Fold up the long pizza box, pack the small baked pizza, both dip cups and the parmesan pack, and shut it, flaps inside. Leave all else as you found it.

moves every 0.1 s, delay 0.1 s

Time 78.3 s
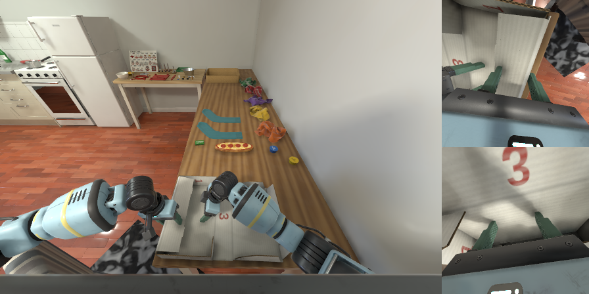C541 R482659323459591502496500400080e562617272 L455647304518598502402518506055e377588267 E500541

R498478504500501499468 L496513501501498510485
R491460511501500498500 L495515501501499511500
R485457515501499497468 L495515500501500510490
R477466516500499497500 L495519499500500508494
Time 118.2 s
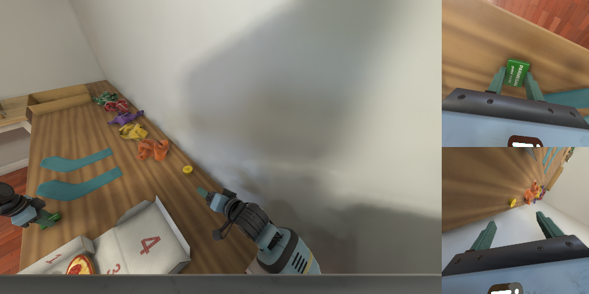C541 R489628326441544568430430485085e576630240 L325661312507600507423500564040e363574252 E500541

hold
L499497500
L499491500
L499479500
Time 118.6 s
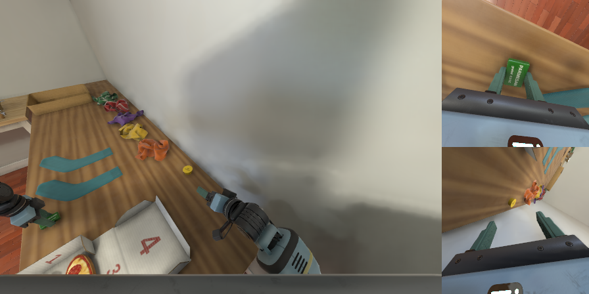C541 R489628325441544568430430485085e576629240 L325659311507599508423500564040e363573250 E500541

L502468500
L506457493
L512452485500501500500
L518458476500502500500
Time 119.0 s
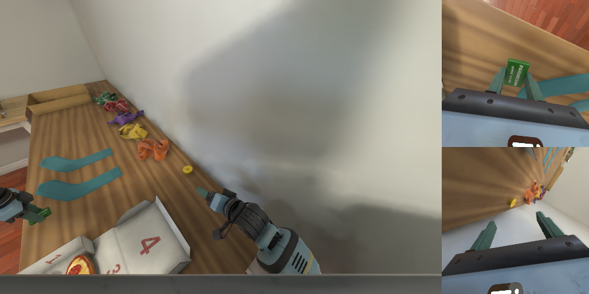C541 R489628325441544568430430485085e576629240 L327645309506599508423500564039e358565243 E500541

L525469470
L531482463500502499500
L536494457500503499500
L538500453499503499500e502467464
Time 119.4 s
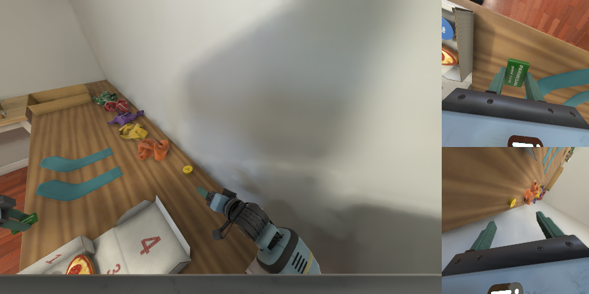C541 R489628326441544568430430485085e576629240 L338633296506599508425499567039e354549226 E500541

L539501452499503499500
L539501453500503499500
L538502453500503499500
L538500453500503499500
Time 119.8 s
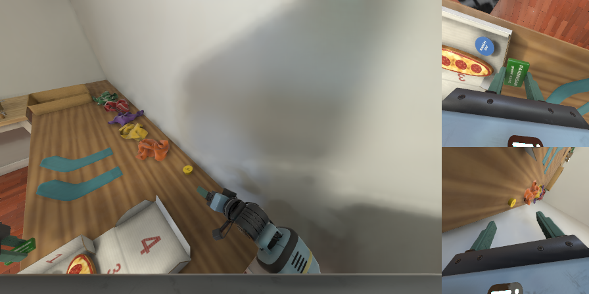C541 R489628326441544568430430485085e576629240 L356634273507599508429499570039e357531209 E500541

L538500454499503499500
L538502454499503499500
L536505456500503499500e511482483
L532515462e505495490
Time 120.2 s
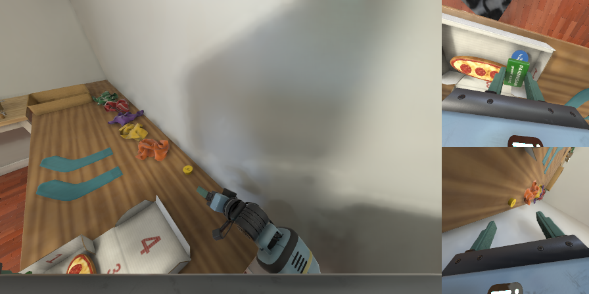C541 R489628326441544568430430485085e576629240 L372634253508599507432500573039e362521200 E500541

L526526470500502500500e498508500
L515521482
hold
hold
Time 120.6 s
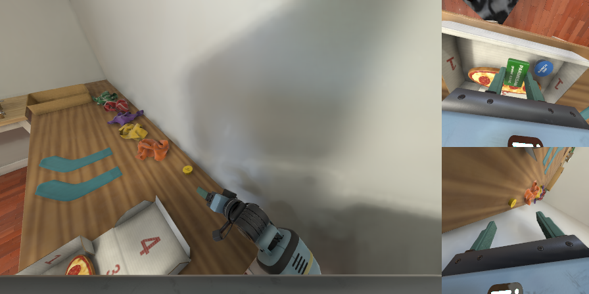C541 R489627325441544568430430485085e576629240 L380641244508599507433500574039e362523199 E500541

L500500500
hold
L500502500
L499517499
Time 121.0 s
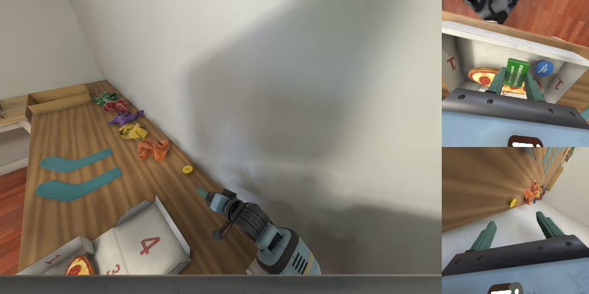C541 R489628325441544568430430485085e576630240 L379641244508599507433500574039e361523200 E500541

L498534498
L498537499
L499531500
L501522500
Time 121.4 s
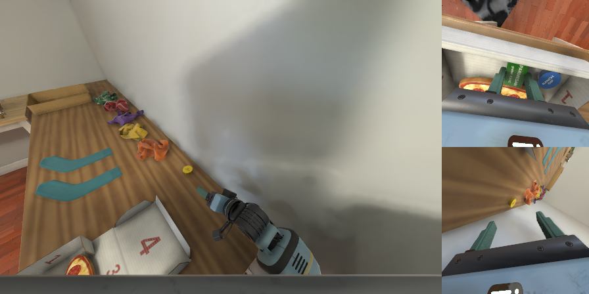C541 R489628325441544568430430485085e576630240 L379656244508599507433500574039e357534206 E500541

L501515500500500500511
L500508500
hold
hold
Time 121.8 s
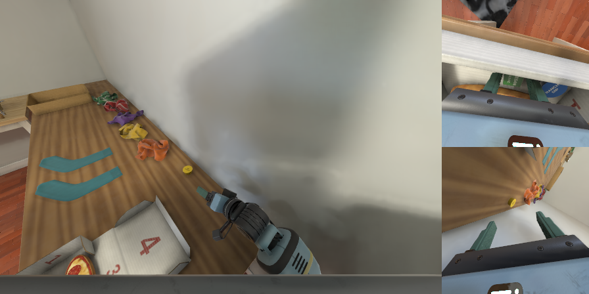C541 R489628325441544568430430485085e576630240 L379660244508599507433500574050e356537208 E500541

hold
L500496499
L500489499
L500476500e506481485
L500465500e510473481
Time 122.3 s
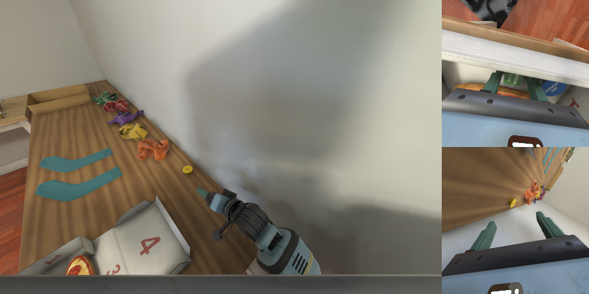C541 R489628325441544568430430485085e576630240 L379657244508599507433500574050e356535207 E500541

L500473500
L501490499
hold
hold
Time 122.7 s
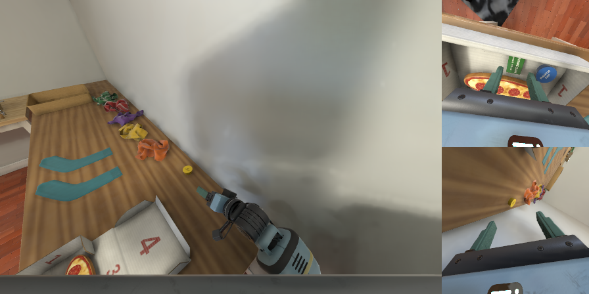C541 R489628325441544568430430485085e576630240 L379647244508599507433500574050e359527202 E500541

L499476500
L500456505500499500504e516465484
L506466527501498500500e505487495
L514489551502496499504e488520515
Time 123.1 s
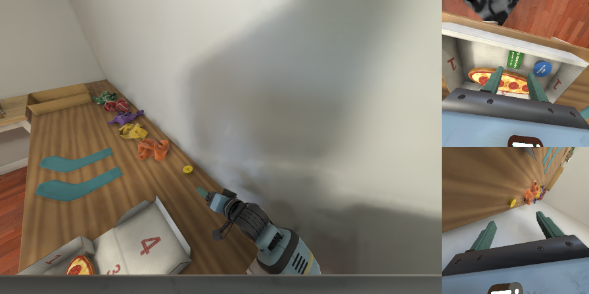C541 R489627325441544568430430485085e576629240 L379636246507599507432500574054e362520199 E500541

L522500562502495498500e481537528
L530501562502495498504e482543534
L538499556502495499500
L543498551503495499504
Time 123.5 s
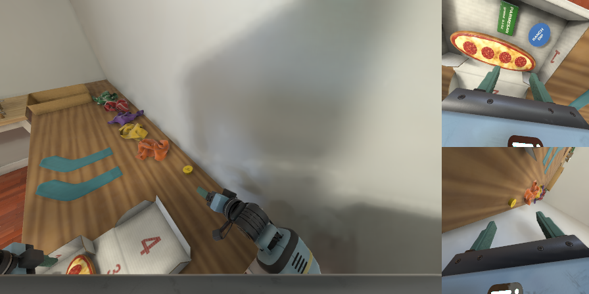C541 R489628325441544568430430485085e576629240 L388636268509599510428500570062e357532209 E500541

L542499549503495499500
L538500549502494499504
L535500551502494498500
L534500553503495498504
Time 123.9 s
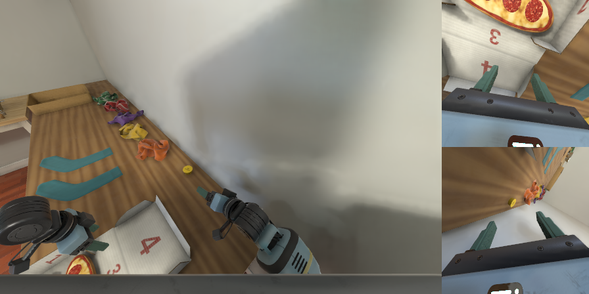C541 R489628325441544568430430485085e576630240 L408635293510598514422498562070e355556234 E500541

L533500554503495499500
L533500555502495499504e521531552
L533499556502495498500
L533499556503495498504
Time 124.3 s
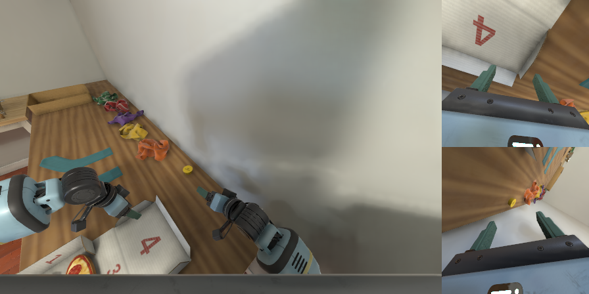C541 R489628325441544568430430485085e576630240 L420635314510598518418498557078e361568250 E500541

L532499555503495498500
L532500554502495499504
L533500555503495499500
L533501555503495498503
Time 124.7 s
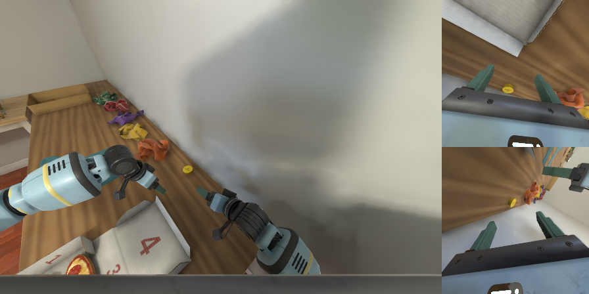C541 R489628325441544568430430485085e576630240 L434635338511597522414499550086e375577270 E500541

L531504555503495498500e543505536
L530508554503495498500e547503534
L529514551503496498500e550504530
L528520547502496498500e552505526
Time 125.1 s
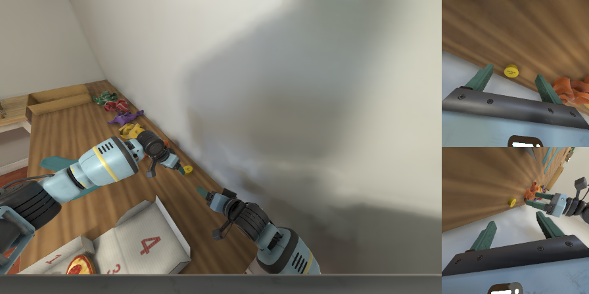C541 R489628326441544568430430485085e576629240 L449637362512596526410500544089e395580287 E500541

L517514530
L505506511
hold
L498501499501500500500
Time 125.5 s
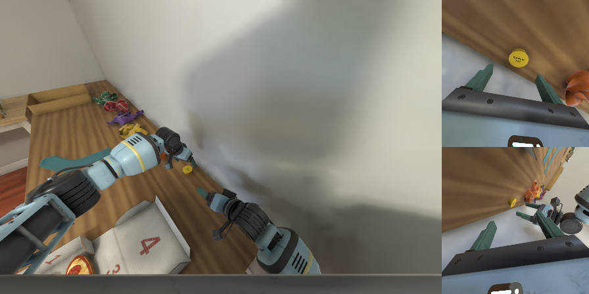C541 R489628325441544568430430485085e576629240 L456642374513595527409501540089e410581294 E500541

hold
L500503500
L498515501
L497531501
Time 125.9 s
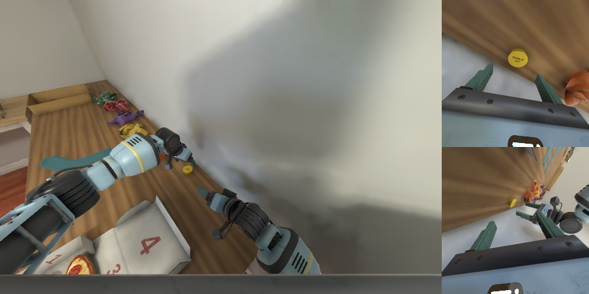C541 R489628325441544568430430485085e576630240 L456643375513595528409500540089e409581294 E500541

L498536500
L500530501501500500466
L502521504
L504514506
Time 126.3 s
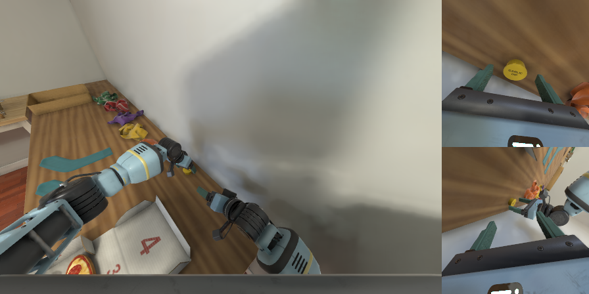C541 R489628325441544568430430485085e576629240 L456656375513595528409500540083e414587293 E500541

L503507505
hold
hold
L500500500500500500497
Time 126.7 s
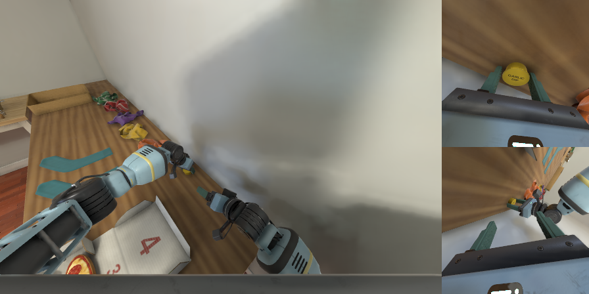C541 R489628325441544568430430485085e576629240 L457660377513595529409500540055e418588293 E500541

L500501501
L500501501500500500497
hold
L500500500500500500497
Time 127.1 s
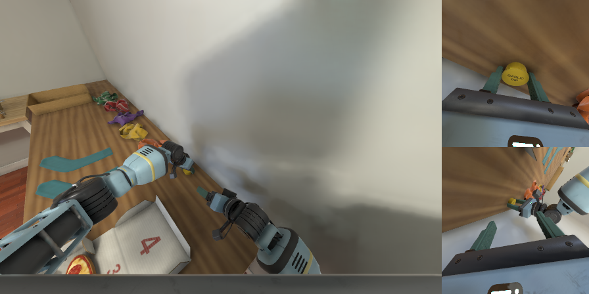C541 R489628325441544568430430485085e576629240 L457660377513595529409500540051e419588294 E500541

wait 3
L500496499
L500489499
L499478500
L497470498
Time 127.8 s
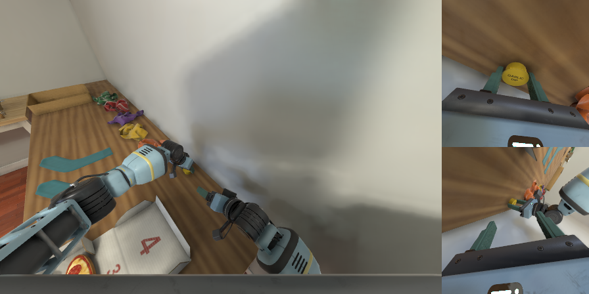C541 R489628325441544568430430485085e576630240 L457658377513595529409500540050e417587293 E500541

L488470485
L477476471e453492484
L469478462
L467476458
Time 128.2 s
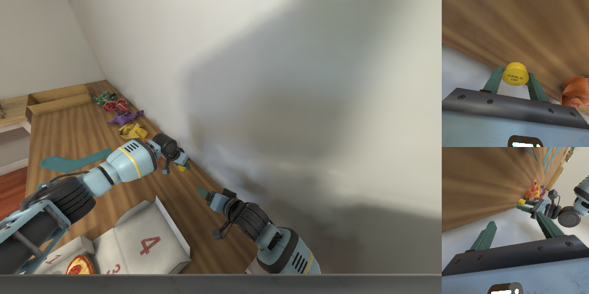C541 R489628325441544568430430485085e576629240 L451646371512595529408500540050e404584290 E500541

L466475456499500500500
L466475456
L475481467
L489492484
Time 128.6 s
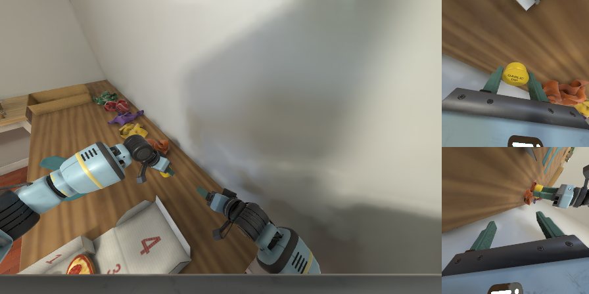C541 R489628326441544568430430485085e576629240 L436634351512595529408500540050e379578274 E500541

hold
L500501501
hold
hold
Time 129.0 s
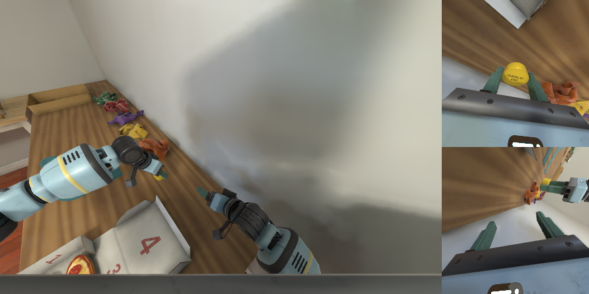C541 R489628326441544568430430485085e576629240 L434633349513595528408500540050e378578274 E500541

B499500502
B496500511
B490501526
B484502543
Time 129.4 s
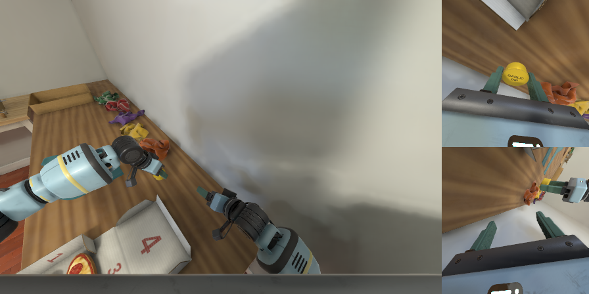C541 R489628325441544568430430485085e576629240 L434633348513595528408500540050e378578273 E500541

B479502556
B475501564
B474501566
B476501563
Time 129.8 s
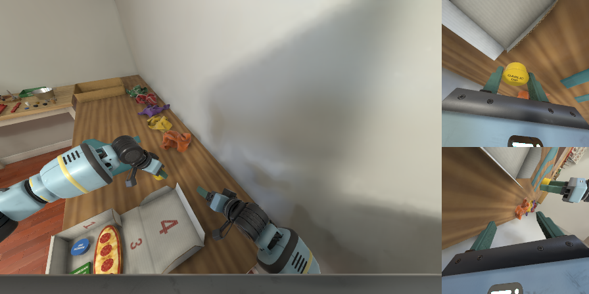C541 R489628326441544568430430485085e576629240 L434633349513595528408500540050e379578274 E500541

B480501556
B485501542
B491501526
B496501511
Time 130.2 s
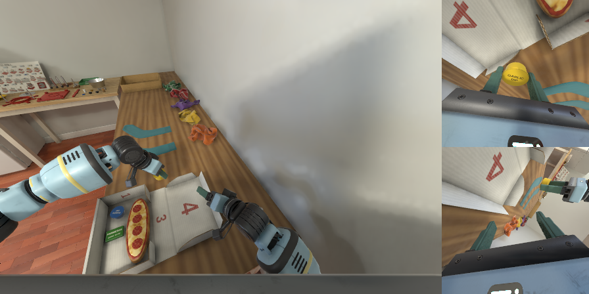C541 R489628326441544568430430485085e576630241 L434633349513595529408500540050e379578274 E500541

B497502511
B495505524
B490509541
B486512555
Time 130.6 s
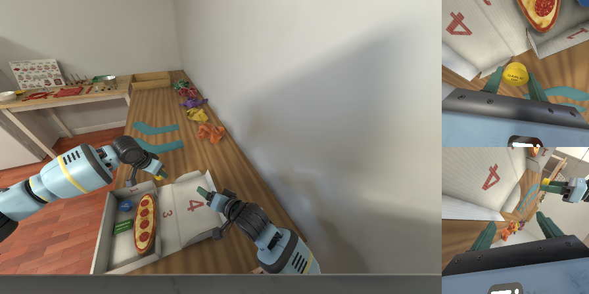C541 R489628325441544568430430485085e574629240 L434633348512595528408500540050e376578270 E500541

B484514564
B483514570
B482514570
B483514567
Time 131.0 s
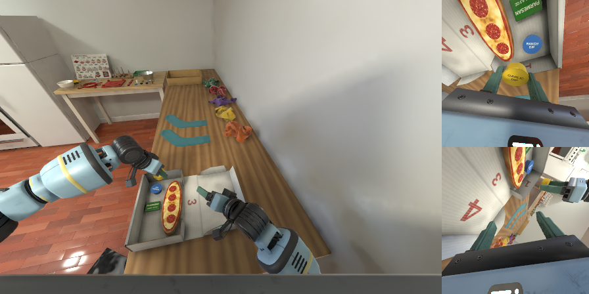C541 R489628326441544568430430485085e576630240 L434633349513595528408500540050e379578274 E500541

B485512560
B488510549
B492507534
B496504518
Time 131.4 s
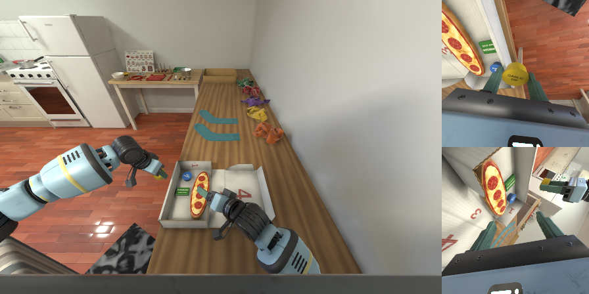C541 R489628326441544568430430485085e576630241 L434633349513595528408500540050e379578274 E500541

hold
hold
hold
hold
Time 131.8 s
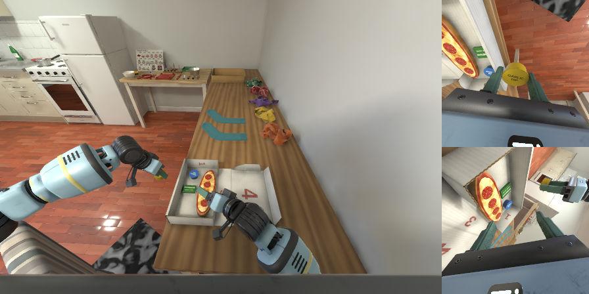C541 R489628326441544568430430485085e576630240 L434633349513595528409500540050e378578274 E500541

hold
L515501488498518503500
L530502477497536505500
L537502472497544505500
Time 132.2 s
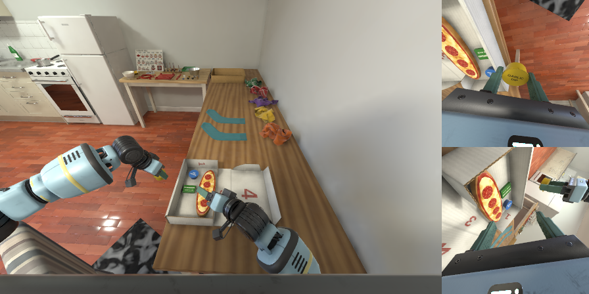C541 R489628326441544568430430485085e576630240 L439633345515596524417499556050e380578275 E500541

L536501472497544503500
L536502473498543501500
L534506474499542500500
L530517477499537499500
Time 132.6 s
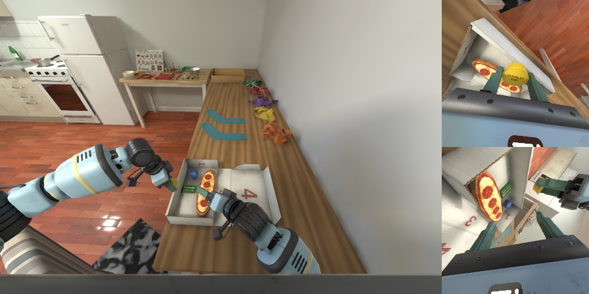C541 R489628326441544568430430485085e576629240 L452634335522597510461499592050e383578278 E500541

L525525480499530498500e512509506
L514519488500517498500
L504506497501506499500
hold
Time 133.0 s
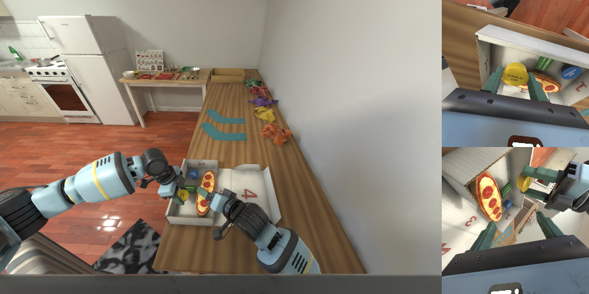C541 R489628326441544568430430485085e576629240 L463642326526597499504500600050e387582280 E500541

hold
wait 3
L500499501
hold
hold
